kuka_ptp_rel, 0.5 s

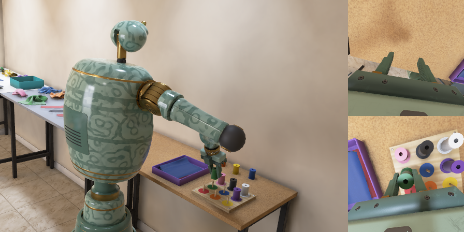R joints 49 73 -75 130 64 -79 87, 378 -309 69, 33 0 -94, 0 -100 0, 32. L joints 50 67 -49 120 114 -117 -90, 395 332 156, 1 -1 -100, 10 -100 1, 60. Torso joints 349. Base. Camera -835 -1204 754, 69 67 -28, 71 -70 8

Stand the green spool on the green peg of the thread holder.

R: PTP_REL {A1 -0.71, A2 -0.44, A3 -0.33, A4 -0.15, A5 -1.23, A6 0.27, A7 0.52}
R: GRIP(27.5)
